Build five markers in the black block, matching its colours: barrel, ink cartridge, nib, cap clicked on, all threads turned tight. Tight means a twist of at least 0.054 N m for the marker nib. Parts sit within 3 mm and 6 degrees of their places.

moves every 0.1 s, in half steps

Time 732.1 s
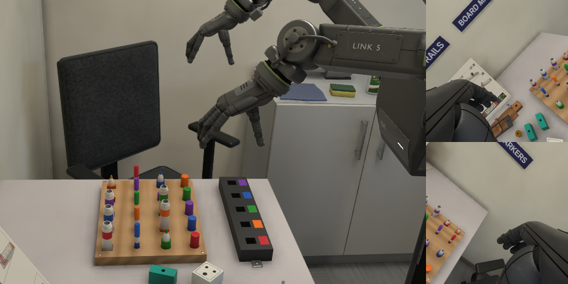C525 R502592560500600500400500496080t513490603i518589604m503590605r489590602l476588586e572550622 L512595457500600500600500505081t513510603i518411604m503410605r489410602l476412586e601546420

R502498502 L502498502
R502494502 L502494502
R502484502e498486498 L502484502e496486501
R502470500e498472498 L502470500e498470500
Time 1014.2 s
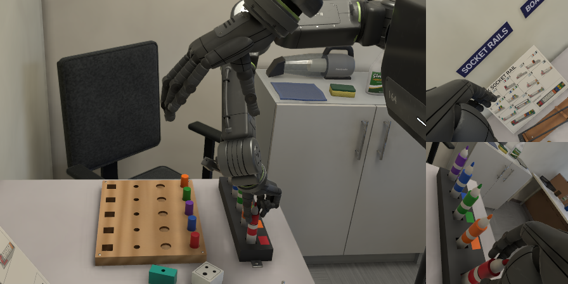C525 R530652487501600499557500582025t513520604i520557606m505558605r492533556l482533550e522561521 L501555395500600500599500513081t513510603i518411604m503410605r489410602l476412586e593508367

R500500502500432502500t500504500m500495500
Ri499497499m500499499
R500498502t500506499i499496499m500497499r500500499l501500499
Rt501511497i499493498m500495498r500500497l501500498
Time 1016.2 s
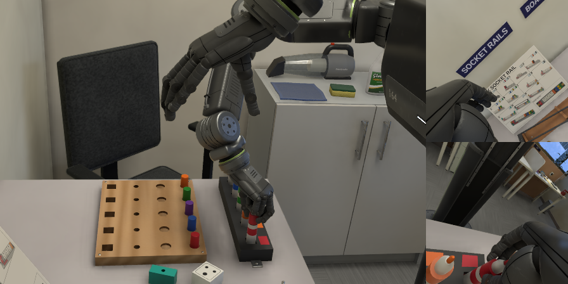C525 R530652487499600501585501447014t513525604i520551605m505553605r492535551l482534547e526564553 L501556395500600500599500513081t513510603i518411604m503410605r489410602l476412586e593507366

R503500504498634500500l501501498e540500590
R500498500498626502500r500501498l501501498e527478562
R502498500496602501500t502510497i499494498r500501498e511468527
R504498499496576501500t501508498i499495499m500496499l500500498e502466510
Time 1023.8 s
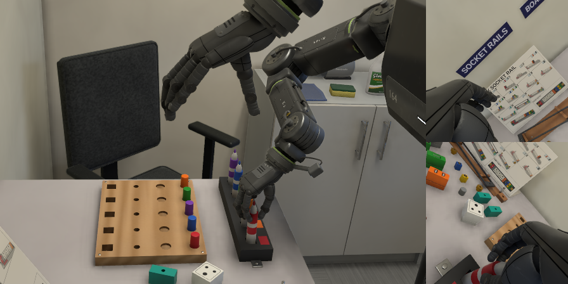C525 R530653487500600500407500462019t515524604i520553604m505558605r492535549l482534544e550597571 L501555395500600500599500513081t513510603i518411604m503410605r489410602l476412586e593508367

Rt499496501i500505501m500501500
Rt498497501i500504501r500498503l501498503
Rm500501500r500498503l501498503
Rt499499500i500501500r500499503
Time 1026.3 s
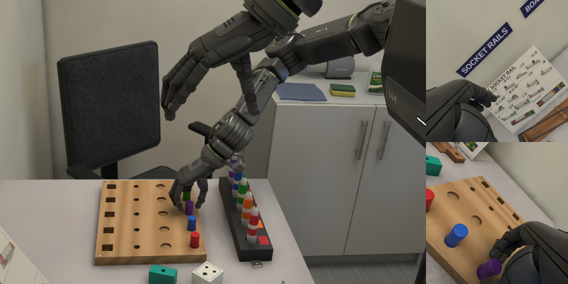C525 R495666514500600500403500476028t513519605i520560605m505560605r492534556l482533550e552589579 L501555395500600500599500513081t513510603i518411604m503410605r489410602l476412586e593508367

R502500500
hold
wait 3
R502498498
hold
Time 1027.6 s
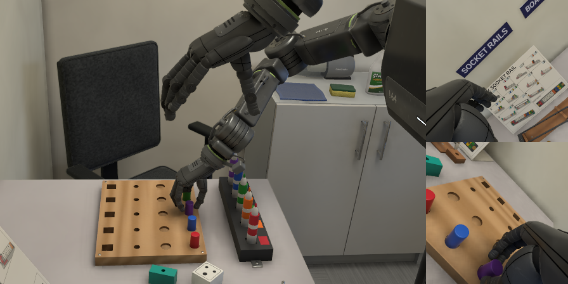C525 R495666513500600500403500477022t513522605i520557605m506556606r492534556l482533550e552590579 L501555395500600500599500513081t513510603i518411604m503410605r489410602l476412586e593508367

Rt499504500i500495500m500496500
Rt500501500i500499500m500499500
R502498500500498500500t500503499i500499499m500497498r500500499
R502492502500488500500r500500498l500500498
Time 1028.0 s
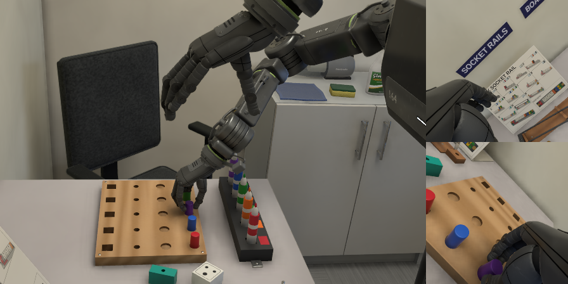C525 R495666513500600500403500476015t513524605i520553605m505552606r492534555l482533550e552590579 L501555395500600500599500513081t513510603i518411604m503410605r489410602l476412586e593508367

R502482502500472500500t500505499i500498500m500495499r500500497
R507464507500462500500i500498500
R511448514500458500500r500500498
R523438526500456500500l501501499
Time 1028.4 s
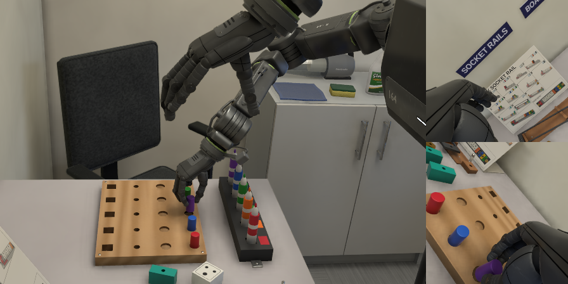C525 R496662514500600500408500462014t513525605i520552605m506551606r492534553l482533548e552584582 L501556395500600500599500513081t513510603i518411604m503410605r489410602l476412586e593508367

R533436541500456500500
R544440553500456500500
R550446564500456500500
R554450568500454498500
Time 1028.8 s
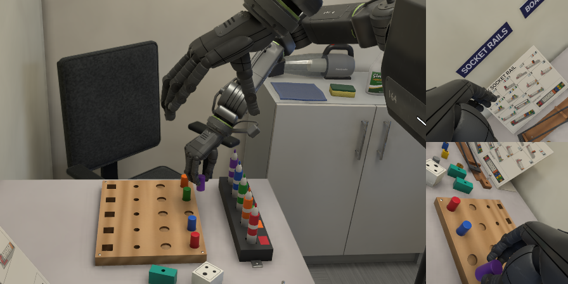C525 R501652521500600500421500439014t513525605i520552605m506551606r492534552l482534547e559573592 L501555395500600500599500513081t513510603i518411604m503410605r489410602l476412586e593508367

R554452568500454498500
R554452566500456498500
R552454566500456500500
R554454566500456498500
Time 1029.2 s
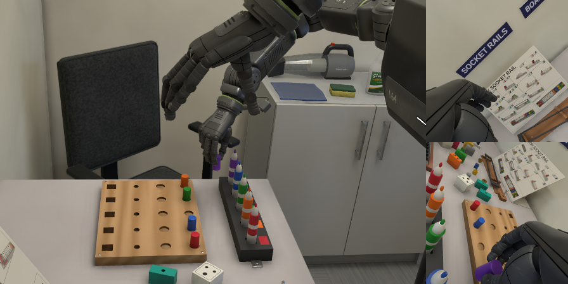C525 R511643534500600501442500419014t513525605i520552605m506551606r492534552l482534547e570563599 L501555395500600500599500513081t513510603i518411604m503410605r489410602l476412586e593508367

R554454566500456498500
R551460562498454498500
R546468555498454498500
R535484541498454498500
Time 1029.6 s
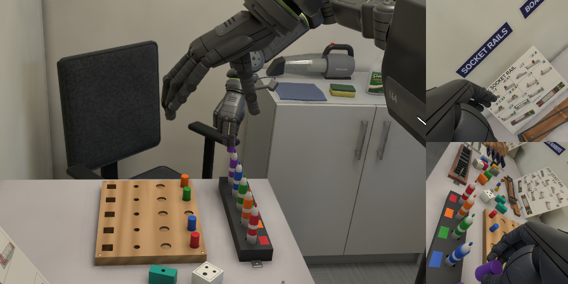C525 R519636545500600500465500406014t513525605i520552605m506551606r492534552l482534547e581559603 L501555395500600500599500513081t513510603i518411604m503410605r489410602l476412586e593508367

R523496525500456498500
R512504512500468500500
Rt501505499
hold
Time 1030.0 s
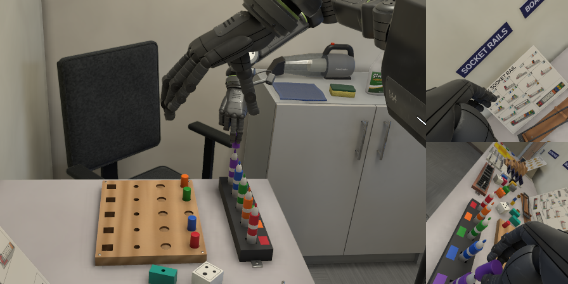C525 R521636548500600499484499401014t513525605i520552605m506550606r492534552l482534547e581559603 L500556395500600500599500513081t513510603i518411604m503410605r489410602l476412586e593508367

hold
hold
hold
R502506498503500504500
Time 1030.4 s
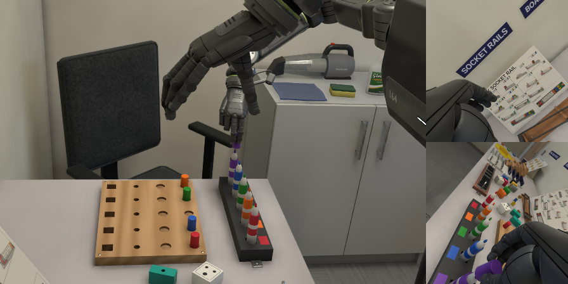C525 R522636548500600499485499401014t514525605i520552605m506550606r492534552l482534547e581559603 L501555395500600500599500513081t513510603i518411604m503410605r489410602l476412586e593508367

R502516498503500506500t501516495i499494498m499492496
R502530498503500506500t503530487i498486495m499485492r500501499l500500499
R502540500503500504500t505542474i497479490m498478486r500501498l500500498
R502540500t505541473i496478489m498477485
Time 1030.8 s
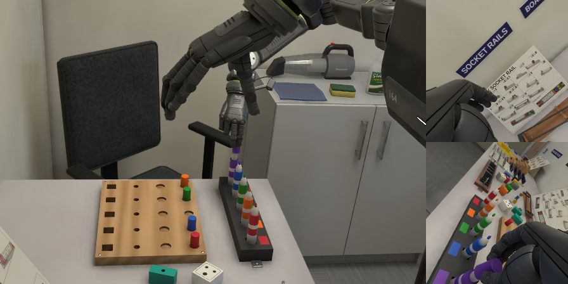C525 R521639548497600501485500401011t515527604i520551605m507550606r492535551l482534546e580560603 L501555395500600500599500513081t513510603i518411604m503410605r489410602l476412586e593508367

R502534500t503535480i497481492m497480488r500500498l500500498
R502532500500506502500t500529485i499483493m499483490r500500498
R502532500500514502500t499528486i497483493l500501498
R504530499500520500500t498530484i497482492r499501498
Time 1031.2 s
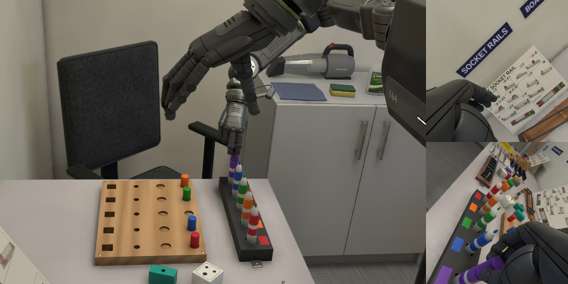C525 R521645548496600501482501402008t517529604i521551605m504548604r492535549l482534544e578561602 L501555395500600500599500513081t513510603i518411604m503410605r489410602l476412586e593508367

R502522500500522500500i496483493
R502500502500524498500t497529486i497484494m501486493
R502480502500522500500t500527487i498486495m501487494r500501499
R502478502500516500500t500525489i498487495m502488495
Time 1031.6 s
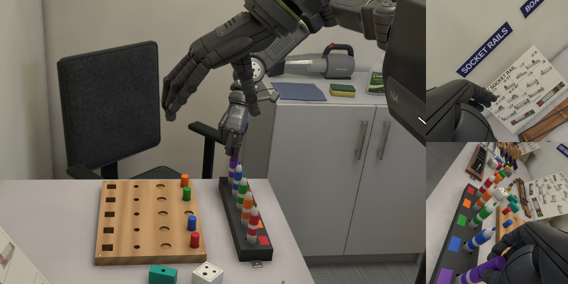C525 R521646548497600502469501405008t516529604i520552605m502548605r491536547l482535543e580561603 L501556395500600500599500513081t513510603i518411604m503410605r489410602l476412586e593508367

Rt500521491i498487495m502489495
R504490499t498514495i498491497m501492496
Rt497509497i498494498m500494497
Rt497508498i499495499m500495498
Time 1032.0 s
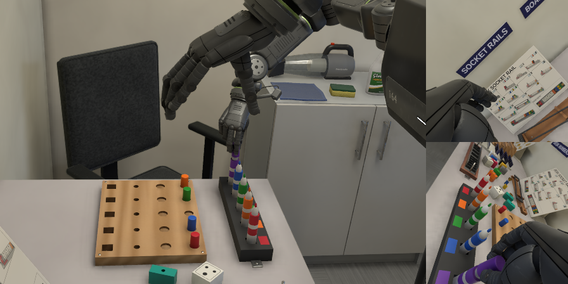C525 R521644548496600502466501406010t517527604i520552605m505549605r491536547l482535543e581560603 L501555395500600500599500513081t513510603i518411604m503410605r489410602l476412586e593508367

Rt497508498
Rt498512496i499494498m500494497
Rt499513496
hold
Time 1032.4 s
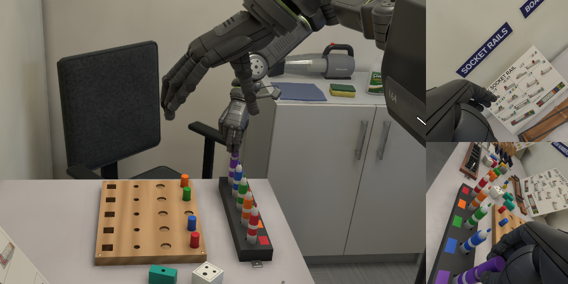C525 R521644548497600502466501406011t516527604i520552605m505549605r491536547l482535543e581560603 L501555395500600500599500513081t513510603i518411604m503410605r489410602l476412586e593508367

R502500500500506500500
R502500500500516500500t499512496i499495498
R502502500500534500500t499511497
R502502500502554500500
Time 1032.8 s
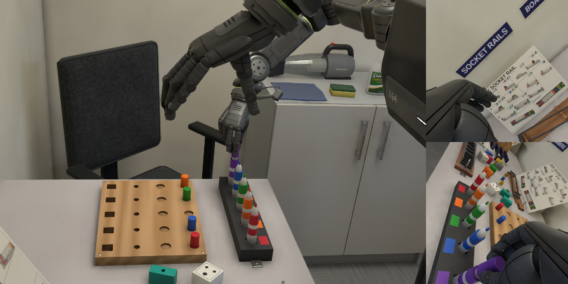C525 R521644548497600502461501408011t516527604i520552605m505549605r491536547l482535543e582560603 L501555395500600500599500513081t513510603i518411604m503410605r489410602l476412586e593508367

R504500499502568500500i499495499
R504498497500576500500t500512496
R502496498498580500500t500513496m499493497
R500498498498586500500t500514495i498494498m499492496
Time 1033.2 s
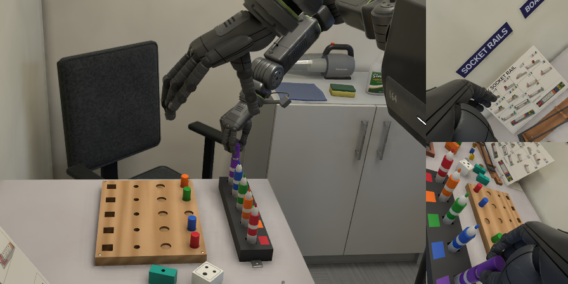C525 R522644549500600504425503434011t517527604i521552605m505549605r491536547l482535543e585559604 L501555395500600500599500513081t513510603i518411604m503410605r489410602l476412586e593508367

R500498500498602502500t499514495i498493498
R498496500501616504500
R496494501501612506500
R496494501501596506500t499510497i499494498m501495497e441518486
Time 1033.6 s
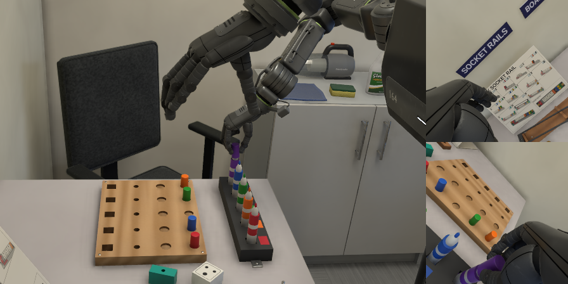C525 R522644549502600504401502490010t518528604i520553606m504548605r491536547l482535543e581561603 L501555395500600500599500513081t513510603i518411604m503410605r489410602l476412586e593508367

R500496500501574504500t500503499i500498499m500498499
R500498500500558502500t500499500i500501500m500501500
R502500502500544500500t499499500i500501500
R502500502500530500500t499498500i500502500m500502500
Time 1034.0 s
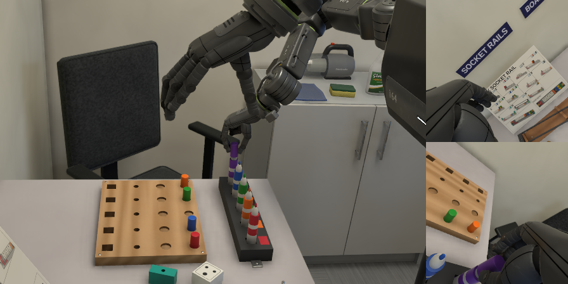C525 R521644549502600503403501525012t518526604i521554606m504549605r491536547l482535543e573563600 L501555395500600500599500513081t513510603i518411604m503410605r489410602l476412586e593508367

R502498500502516500500t499498500i500502500m500503500
R502498500502508500500t499494500i500505500m500508500r500499501l500500501
Rt497494500i499505500m500509500r500500503l501498502
Rt496495500m501507500r500499504l500498504
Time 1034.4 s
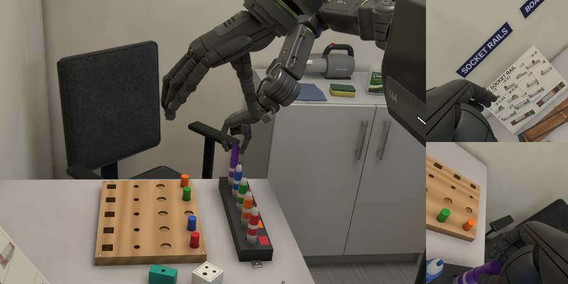C525 R521644549502600503406501535023t517521604i520558606m504556605r492536548l482534544e571564600 L501555395500600500599500513081t513510603i518411604m503410605r489410602l476412586e593508367

Rl500499503
Rr500498504l500500502
Rt499500500r500499504l500500501
Rt499500500r500499503l500500501
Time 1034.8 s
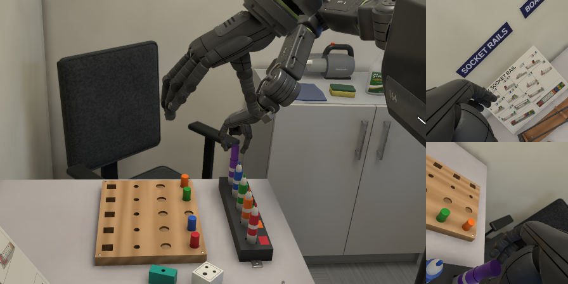C525 R521644549502600503407501536028t514519604i520560606m505560605r492534553l482533547e571564600 L501555395500600500599500513081t513510603i518411604m503410605r489410602l476412586e593508367

Rl500500501
R501496494500494500500r500500501l501500501
R495490485498484500500r500500501l501500501
R483488462498476500500l500500501
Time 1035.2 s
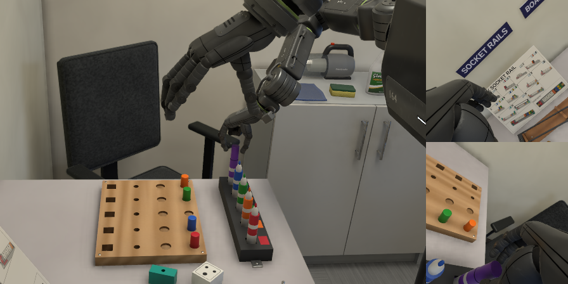C525 R521643548502600503405501532028t513519604i520560606m505560605r492534555l482533548e571564600 L501555395500600500599500513081t513510603i518411604m503410605r489410602l476412586e593508367

R471490436498470500500l500500502
R458494410498468500500
R451498395498468500500
R448502389498468500500e404518439
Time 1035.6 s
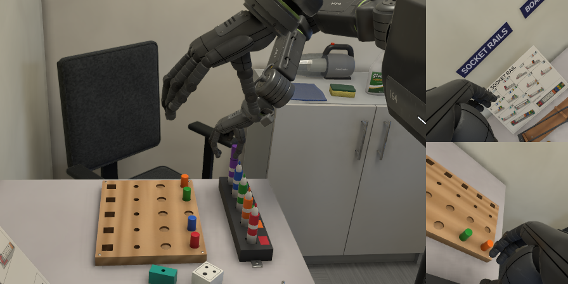C525 R515642535502600503401501515028t513519604i520560606m505560605r492534555l482533550e562567595 L501555395500600500599500513081t513510603i518411604m503410605r489410602l476412586e593508367

R448506387498468500500
R448512389498468500500
R448520389498470500500
R451536395498470502500
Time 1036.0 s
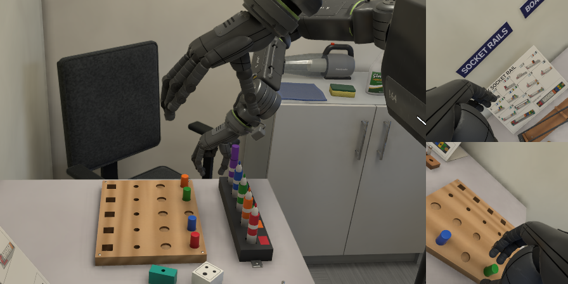C525 R507644518502600502400502498028t513519604i520560606m505560605r492534555l482533550e547570583 L501555395500600500599500513081t513510603i518411604m503410605r489410602l476412586e593508367

R455554402496468503500e438532421
R464574419496468503500
R474590442496468501500
R484586464498468500500
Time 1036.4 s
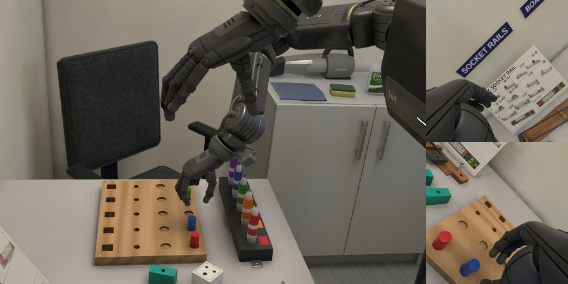C525 R498656500501600501402501478028t513519604i520560606m505560605r492534555l482533550e538576570 L501556395500600500599500513081t513510603i518411604m503410605r489410602l476412586e593508367

R493570483498468502500
R499546496498474502500
hold
hold
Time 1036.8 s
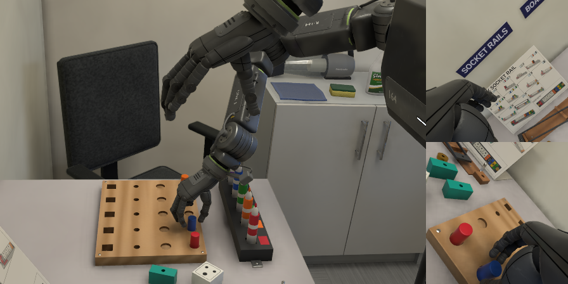C525 R497665498500600500407500463028t513519604i520560606m505560605r492534555l482533550e537580567 L501555395500600500599500513081t513510603i518411604m503410605r489410602l476412586e593508367

hold
R502500502
hold
Rt500502500i500496500m500498500
Rt500508500i500494500m500492500
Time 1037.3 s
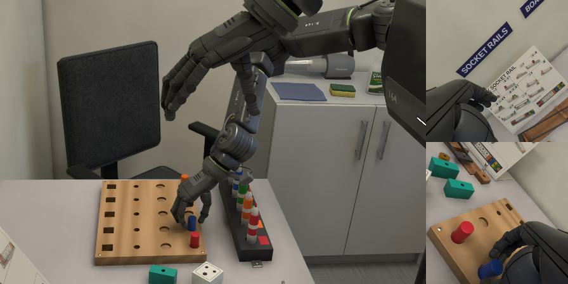C525 R497666498500600500407500462026t513520604i520558606m505559605r492534555l482533550e538581568 L501555395500600500599500513081t513510603i518411604m503410605r489410602l476412586e593508367

Rm500491500
Rt500504500i500494500m500496500
Rt500503500i500495500m500497500
Rt500502499i500498499m500499499
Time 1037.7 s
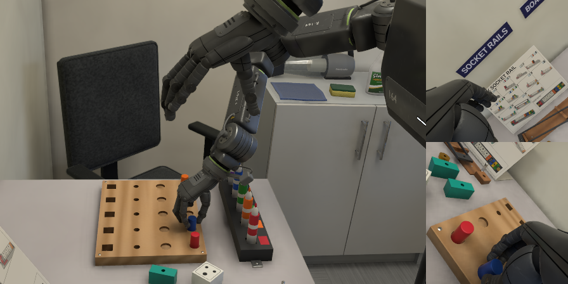C525 R497666498500600500407500463015t513525605i520552606m505552605r492534555l482533550e538581568 L501555395500600500599500513081t513510603i518411604m503410605r489410602l476412586e593508367

R502498500500498500500t500503499r500500498l500500499
R502490500500484500500t500505499i500498499m500498499l500500498
R502480502500470500500r500500497e495472509
R507462507500460500500l500500498e495450519
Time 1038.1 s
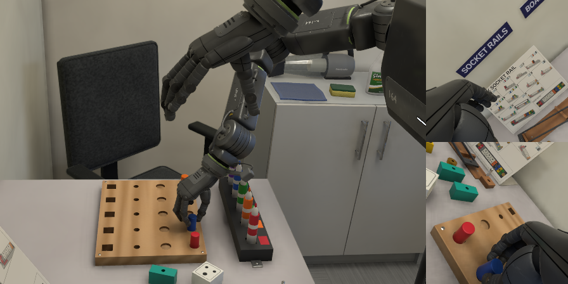C525 R497664498500600501412500453013t513526604i520552605m505552605r492534553l482533548e537579568 L501555395500600500599500513081t513510603i518411604m503410605r489410602l476412586e593508367

R513448514500456500500e499434529
R524438530500454500500e509424541
R534436545500454500500
R544440557500454500500e534428557
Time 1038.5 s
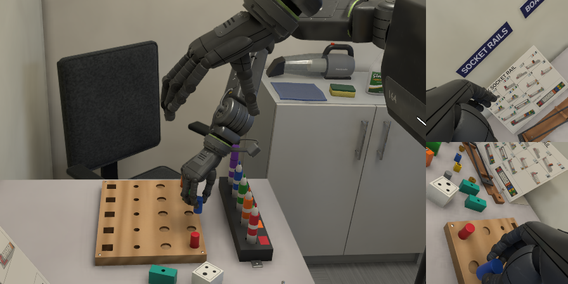C525 R501654503499600501428500431013t513526604i520552605m505552605r492534552l482533547e539567575 L501556395500600500599500513081t513510603i518411604m503410605r489410602l476412586e593508367

R552446564500454498500e542432558
R554452568500454498500e541428552
R554454568500454498500e537418536 Le496498503
R550456564500458498500e538430532
